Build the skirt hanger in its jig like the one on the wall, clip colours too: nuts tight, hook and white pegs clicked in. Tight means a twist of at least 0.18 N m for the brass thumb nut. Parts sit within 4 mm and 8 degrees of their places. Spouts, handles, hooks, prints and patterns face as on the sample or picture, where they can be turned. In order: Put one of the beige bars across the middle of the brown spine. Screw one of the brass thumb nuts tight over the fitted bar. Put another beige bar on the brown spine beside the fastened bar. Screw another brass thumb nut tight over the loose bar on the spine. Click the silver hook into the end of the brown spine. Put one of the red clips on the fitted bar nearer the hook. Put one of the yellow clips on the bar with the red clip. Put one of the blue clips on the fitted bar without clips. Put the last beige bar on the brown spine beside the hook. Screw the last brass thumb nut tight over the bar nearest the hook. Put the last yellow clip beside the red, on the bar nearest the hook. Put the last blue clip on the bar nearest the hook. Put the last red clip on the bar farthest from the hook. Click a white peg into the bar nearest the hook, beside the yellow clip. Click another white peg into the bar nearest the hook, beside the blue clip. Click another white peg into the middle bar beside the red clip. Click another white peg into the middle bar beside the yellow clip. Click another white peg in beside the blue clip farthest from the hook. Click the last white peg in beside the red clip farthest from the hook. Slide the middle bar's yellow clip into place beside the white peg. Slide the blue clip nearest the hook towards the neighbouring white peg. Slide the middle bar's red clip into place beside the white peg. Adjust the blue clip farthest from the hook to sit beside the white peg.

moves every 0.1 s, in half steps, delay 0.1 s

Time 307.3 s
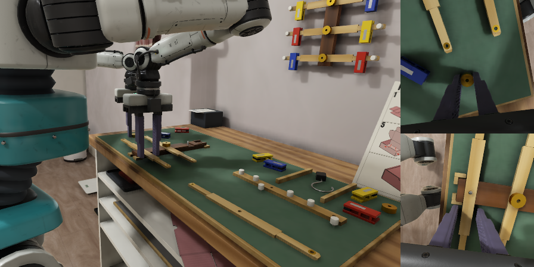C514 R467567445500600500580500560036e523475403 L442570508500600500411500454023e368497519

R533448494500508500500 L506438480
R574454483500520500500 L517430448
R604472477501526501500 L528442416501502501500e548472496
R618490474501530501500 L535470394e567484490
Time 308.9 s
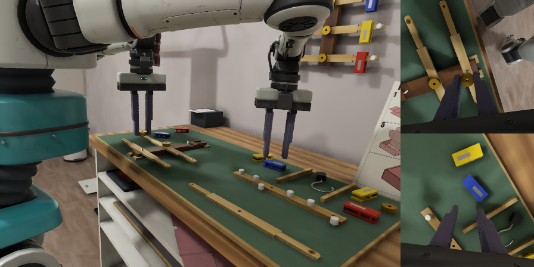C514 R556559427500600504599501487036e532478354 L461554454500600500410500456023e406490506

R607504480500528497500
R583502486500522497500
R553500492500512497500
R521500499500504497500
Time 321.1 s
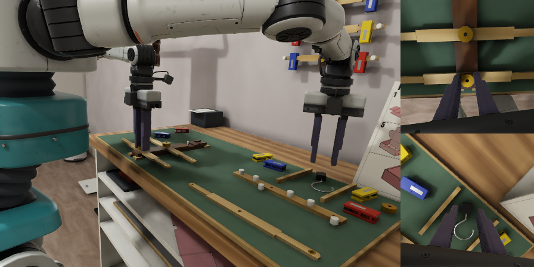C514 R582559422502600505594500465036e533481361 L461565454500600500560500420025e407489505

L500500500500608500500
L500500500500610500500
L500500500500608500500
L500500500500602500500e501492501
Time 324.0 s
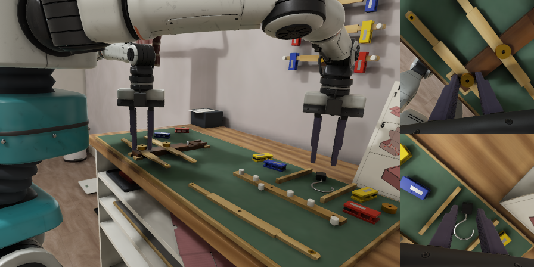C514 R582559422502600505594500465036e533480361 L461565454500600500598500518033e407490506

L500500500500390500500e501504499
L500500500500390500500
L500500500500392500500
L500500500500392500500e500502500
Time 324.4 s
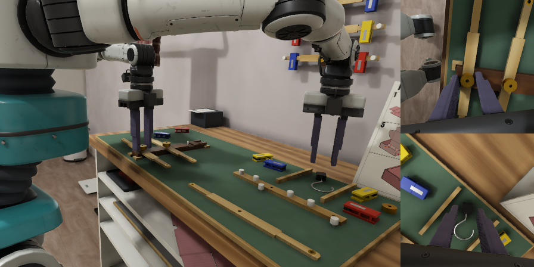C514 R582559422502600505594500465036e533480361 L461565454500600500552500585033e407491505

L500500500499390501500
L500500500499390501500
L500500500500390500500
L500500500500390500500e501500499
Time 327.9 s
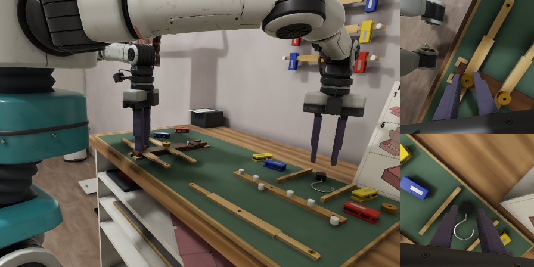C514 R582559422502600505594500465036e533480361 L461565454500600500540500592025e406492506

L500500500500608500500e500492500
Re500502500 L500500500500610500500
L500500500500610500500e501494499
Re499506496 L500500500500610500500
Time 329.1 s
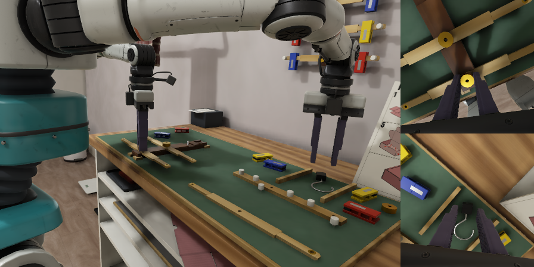C514 R582559422502600505594500465036e533480361 L461565454500600500522500403025e407489505

L500500500500606500500e499496501
L500500500500602500500
L500500500500576500500
L500500500500536500500
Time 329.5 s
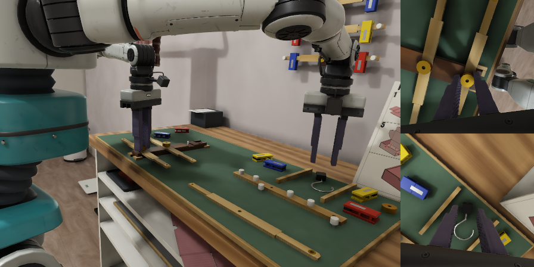C514 R582559422502600505594500465036e533480361 L461565454500600500448500415025e407488505

hold
hold
L500500500500500500510
L500500500500500500508
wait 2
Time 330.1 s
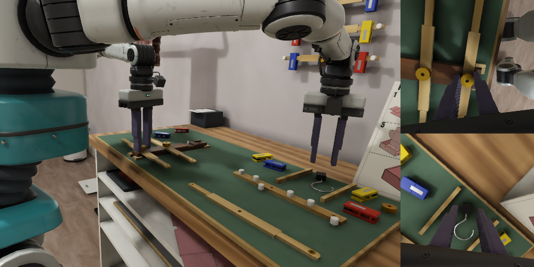C514 R582559422502600505594500465036e533480361 L461565454500600500441500420025e407488505

hold
hold
L500500500500494500500
L500500500500464500500e501494501
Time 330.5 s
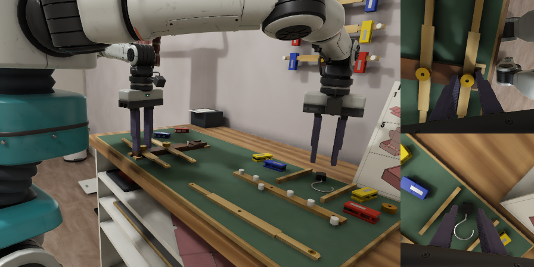C514 R582559422502600505594500465036e533480361 L461565454500600500441500419033e407488505

L500500500500432500500
L500500500500410500500
L499500499500396500500
L500500500500390500500
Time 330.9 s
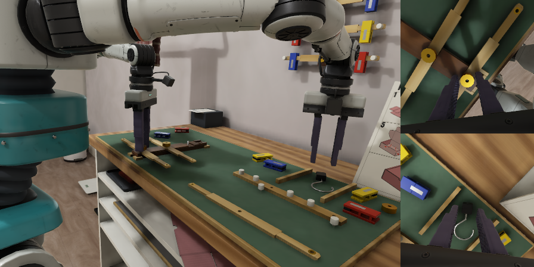C514 R582559422502600505594500465036e533480361 L461565454500600500492500400033e407488505

L500500500500390500500e499500501
L500500500500392500500
L500500500500392500500
L500500500500390500500
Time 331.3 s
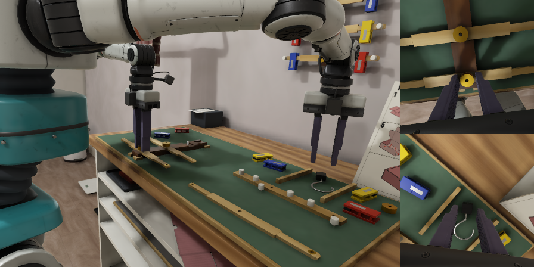C514 R582559422502600505594500465036e533480361 L461565454500600500569500427033e407489505

L500500500500390500500e501502499
L500500500500390500500
L500500500500390500500
L500500500500390500500e501502499
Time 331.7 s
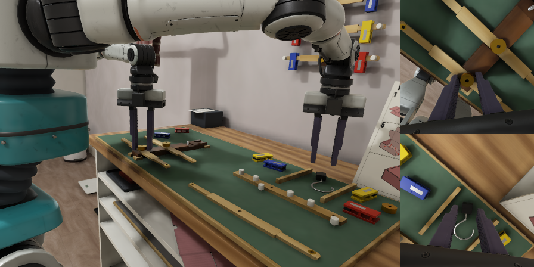C514 R582559422502600505594500465036e533480361 L461565454500600500600500503033e407490506

L500500500501392501500
L500500500501392501500
L500500500500390500500
L500500500500390500500e499500501
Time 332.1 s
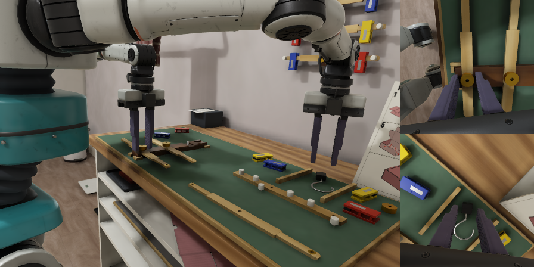C514 R582559422502600505594500465036e533480361 L461565454499600500565500576033e407491505

L500500500500390500500
L500500500500390500500
L500500500500390500500
L500500500500392500500
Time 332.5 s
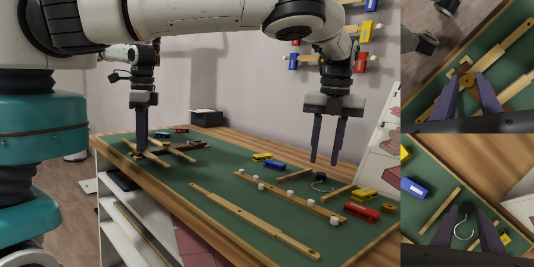C514 R582559422502600505594500465036e533480361 L461565454499600500487500599033e407492505

L500500500500392500500e500502500
L500500500500390500500
L500500500500392500500
L500500500500402500500
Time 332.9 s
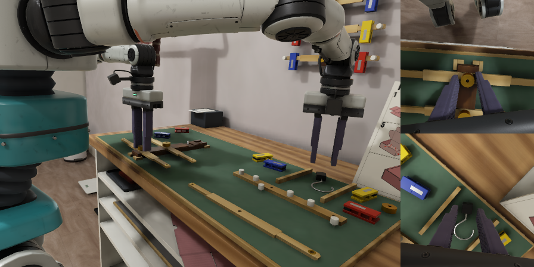C514 R582559422502600505594500465036e533481361 L461565454500600500418500557033e406493505

L500500500500418500500
L500500500500452500500
L500500500500484500500
hold
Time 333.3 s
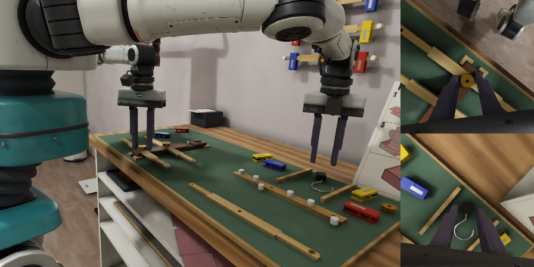C514 R582559422502600505594500465036e533481361 L461565454500600500401500511033e406495505

hold
L500502500500500500467
hold
L500500500
hold
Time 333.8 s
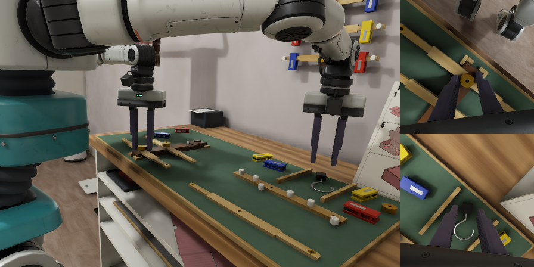C514 R582559422502600505594500465036e533481361 L461565454500600500401500511033e406495505

hold
hold
L500500500500516500500
L500500500500544500500
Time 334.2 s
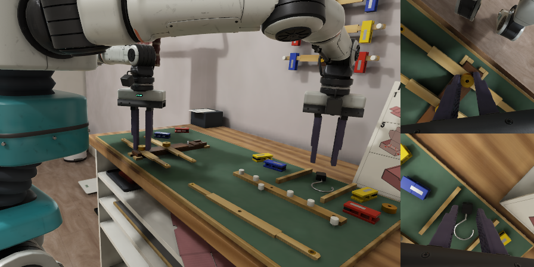C514 R582559422502600505594500465036e533481361 L461565454500600500401500512025e406495505

L500500500500574500500e499490501
L500500500500594500500
L500500500500604500500
L500500500500610500500
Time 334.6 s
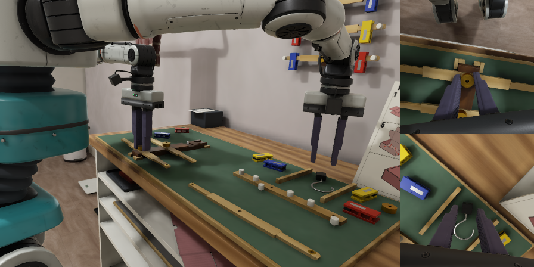C514 R582559422502600505594500465036e533480361 L461565454500600500425500566025e406494505

L500500500500610500500e503486500
L500500500500610500500
L500500500500610500500
L500500500500610500500
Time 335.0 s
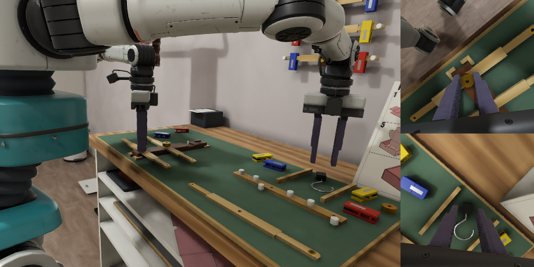C514 R582559422502600505594500465036e533481361 L460565454500600500499500600025e407492505

L500500500500610500500
L500500500500610500500e500492500
L500500500500608500500
L500500500500608500500
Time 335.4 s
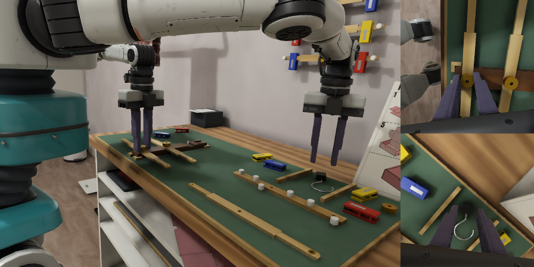C514 R582559422502600505594500465036e533480361 L461565454500600500574500568025e407491505

L500500500500610500500
L500500500500610500500e500490500
L499500499500610500500
L499500499500610500500
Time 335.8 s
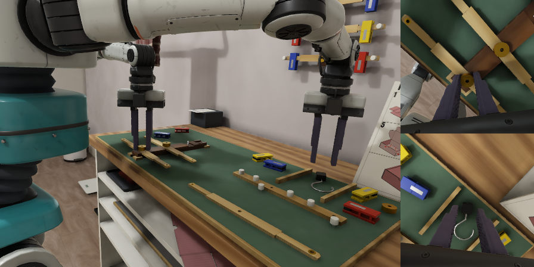C514 R582559422502600505594500465036e533480361 L461565454500600500600500491025e407490505

L500500500500600500500
L500500500500584500500
L500500500500560500500
L500500500500530500500
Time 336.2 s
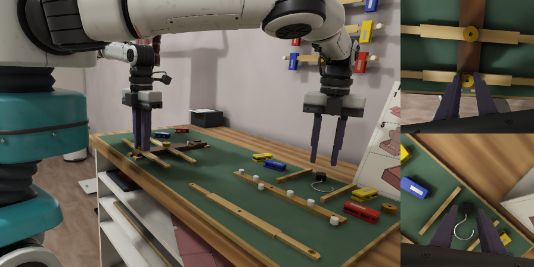C514 R582559422502600505594500465036e533480361 L460565454500600500572500430024e407489506

hold
hold
L501500499500532500500
L501500499500564500500
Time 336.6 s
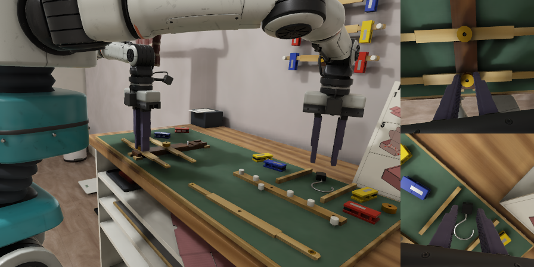C514 R582559422502600505594500465036e533480361 L460565454500600500564500423024e407489506

Re499500499 L501500499500588500500e501490499
L501500499500604500500
L499500499500610500500
L500500500500606500500
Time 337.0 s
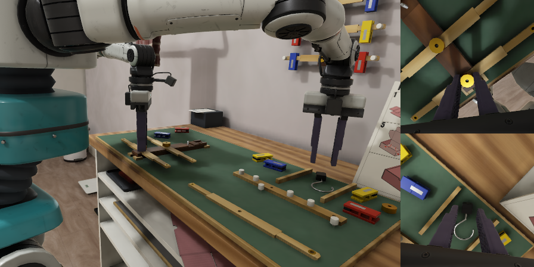C514 R582559422502600505594500465036e533480361 L461565454500600500500500400025e407488505

L500500500500594500500
L500500500500574500500
L500500500500542500500
hold
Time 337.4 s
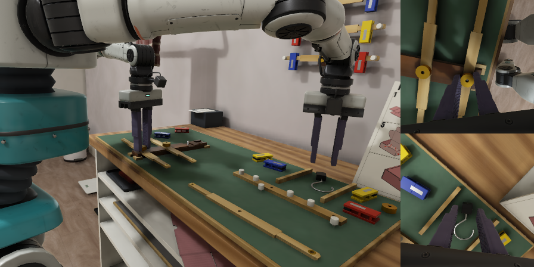C514 R582559422502600505594500465036e533480361 L461565454501600500441501419024e407488505

L500500500499502501500
hold
L500500500500498500500
hold
hold
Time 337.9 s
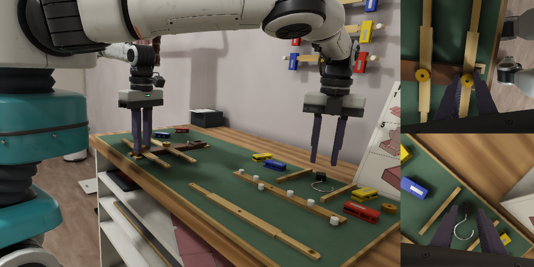C514 R582559422502600505594500465036e533480361 L461565454500600500439500421024e407488505

L500500500500498500540
L500500500500498500540
L500500500500500500540
L500500500500500500540
L500500500500498500536
hold
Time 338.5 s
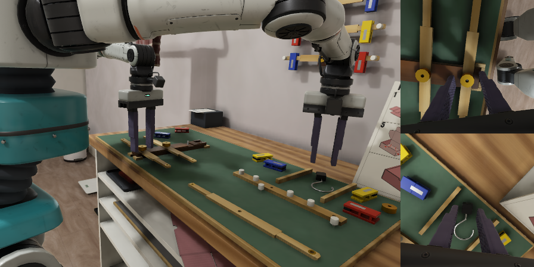C514 R582559422502600505594500465036e533480361 L461565454500600500439500421057e407488505

hold
hold
hold
hold
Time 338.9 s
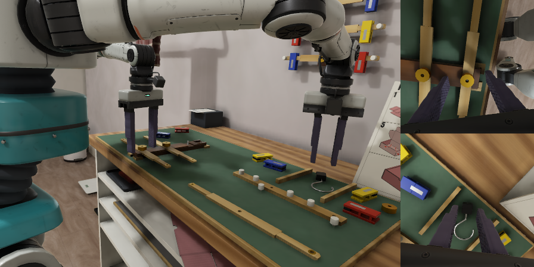C514 R582559422502600505594500465036e533480361 L461565454500600500440500420072e407488506

L500494500
Re500502500 L500472503e499478501
L501446510500494500500
L506428533499474499500
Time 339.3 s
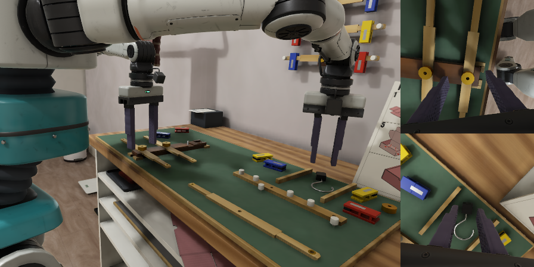C514 R582560422502600505594500465036e533480361 L461561454500600500440500420072e407486506

L509426560496454496500
L513452581497440494500
L515482592499432493500
L518496595499428493500e457498521
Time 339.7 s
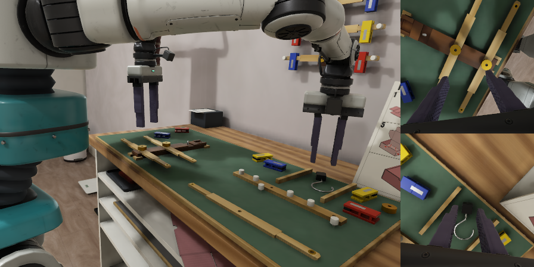C514 R582559422502600505594500465036e533480361 L463548469504600499474500404072e399480510

L517500597499428493500e461494517
L514500597502428493500
L514500597503430492500
L517500597504430493500
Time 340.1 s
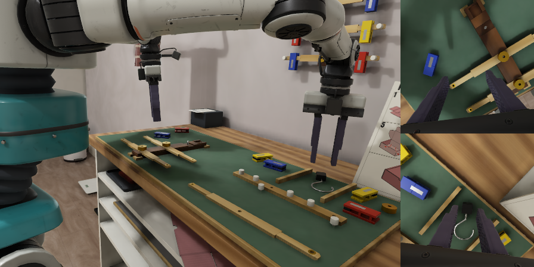C514 R582559422502600505594500465036e533480361 L466548490510600503529500404072e390479514

L515502598504428493500
L514500600507428493500
L514500600507430493500e506492497
L514500597507430496500
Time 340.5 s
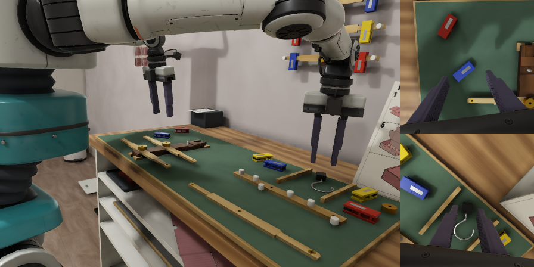C514 R582559422502600505594500465036e533480361 L469548512511599512575500434072e387480515

L512498598507430496500
L509500598509430497500
L510500592509432497500
L509500574507446499500
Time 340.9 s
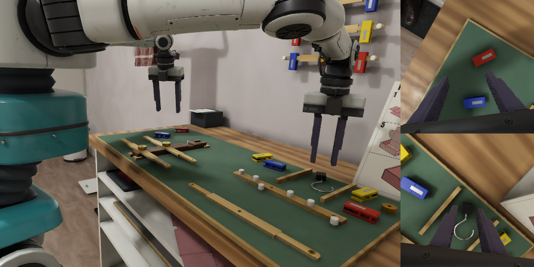C514 R582559422502600505594500465036e533480361 L471548534504598521598500482072e393480513

L505500553506460500500
L503498530506478500500
hold
hold
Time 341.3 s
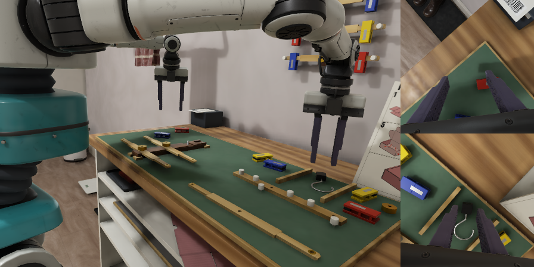C514 R582559422502600505594500465036e533480361 L472548544498597524600500508072e401481509

hold
R500520500
R500538497
R500542497
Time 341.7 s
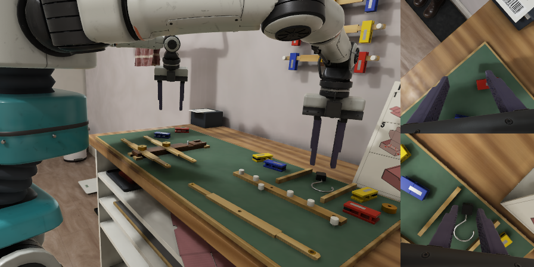C514 R582561422502600505594500465036e533480362 L472548544498597525600500508072e401481509

R501534499
R500520500
hold
hold
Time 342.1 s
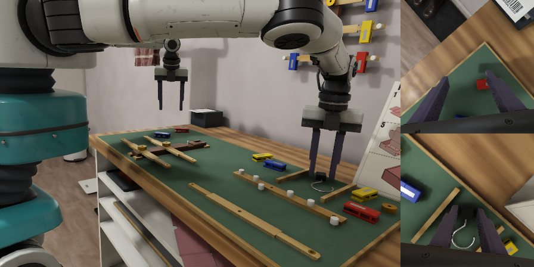C514 R582568422501600505594500465036e533483362 L472548544498597525600500507072e401481509

R500500500
R500500500500502500464
hold
hold
hold
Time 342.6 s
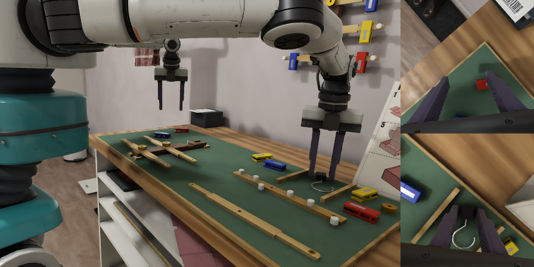C514 R582568422502600505593500464036e533483362 L472548544498597525600500507072e401481509

hold
hold
R500496500
R499472501500498500500
R493448507500492500500
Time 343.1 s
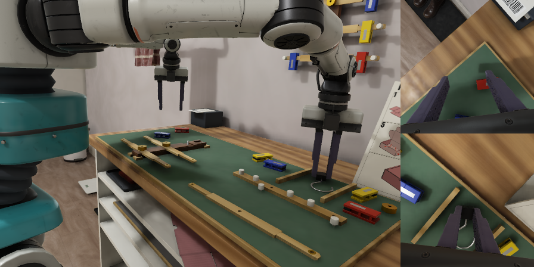C514 R582568422502600505593500464022e533483362 L472548544498597525600500507072e401481509

R469440526499472499500
R445448546497448500500
R430470557499434501500
R426490561499430501500
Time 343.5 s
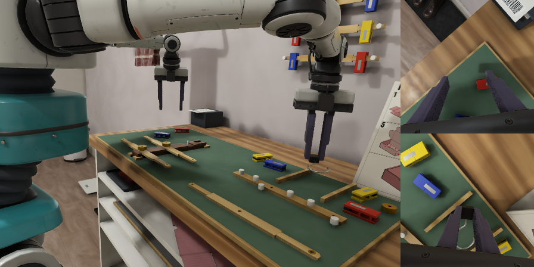C514 R575556427501600505599499486022e533479362 L472548544498597525600500507072e401481509

R423500561499430501500
R423502561499430501500
R424500563499430501500e497492544
R426500561500430500500e497492549
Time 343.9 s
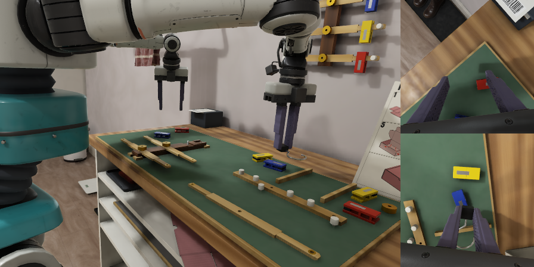C514 R558555440499600503592500539022e533478368 L472548544498597525600500507072e401481509

R426500561500430500500e494494546
R424500560500430500500
R426500561499430499500
R426500561499430499500
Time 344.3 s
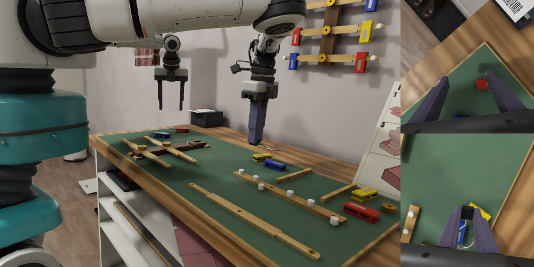C514 R541555454498600501559500581022e532476379 L472548544498597525600500507072e401481509

R426498561500430500500
R426500561500430500500
R427500563501430499500
R426500561501430499500
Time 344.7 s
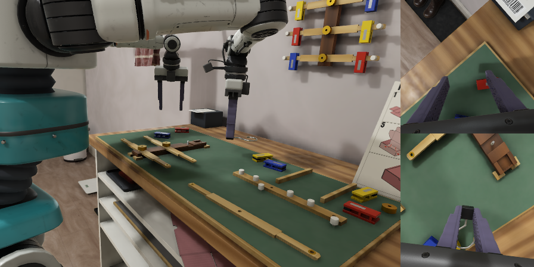C514 R525555467498600500508501600022e528477393 L472548544498597525600500507072e401481509

R426500561501430499500e468500563
R432500559501434499500e465498560
R443498548501446499500e469500551
R458500534501460501500
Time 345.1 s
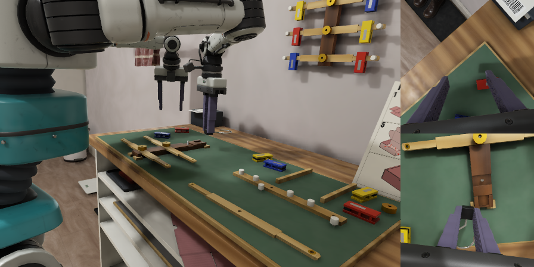C514 R510555479500600499462500592022e521477407 L472548544498597525600500507072e401481509

R478500518501480501500
R494500505
hold
R500500500500500500500
